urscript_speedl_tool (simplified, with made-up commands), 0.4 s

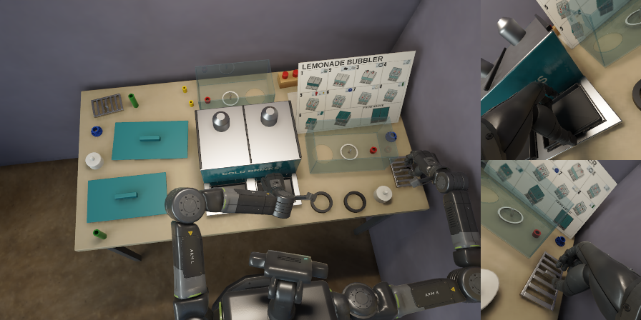R 633 1284 474, -1 100 9, -13 -9 99, 22, tips 15 28 125, 21 65 126, 4 65 125, -12 66 122, -28 68 109. L 136 1300 391, 1 100 -1, 11 -1 -99, 62, tips 15 6 125, 15 -98 126, 7 -45 62, -10 -43 56, -22 -42 51. Base. Camera 1343, 1 93 36, 100 -1 0

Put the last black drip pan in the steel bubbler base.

right: speedl(in_tool([0.000, 0.000, 0.000, 0.00, 0.00, 0.00]), a=5)
right: rq_move(197)
right: set_thumb([0.000, 0.000, 0.000])
right: set_index([0.000, 0.000, 0.000])
right: set_middle([0.000, 0.000, 0.000])
right: set_ring([0.000, 0.000, 0.000])
right: set_little([0.000, 0.000, 0.000])
left: speedl(in_tool([0.000, 0.000, -0.002, 0.00, 0.00, 0.00]), a=5)
left: rq_move(71)
left: set_thumb([0.000, 0.023, -0.006])
left: set_index([0.000, -0.022, -0.006])
left: set_middle([0.000, 0.000, 0.000])
left: set_ring([0.000, 0.000, 0.000])
left: set_little([0.000, 0.000, 0.000])
set_base([0.000, 0.000, 0.000])
